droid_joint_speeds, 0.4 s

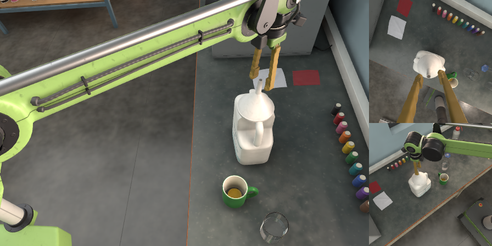R joints -38 38 96 0 89 0, 735 538 359, 0 1 -100, 61 -79 -1, 42. Torso joints 307. Camera 613 -4 921, -12 57 -81, 99 6 -11

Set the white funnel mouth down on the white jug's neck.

[0.00, -0.01, -0.38, -0.01, 0.01, 0.00, 0.02, 0.000]
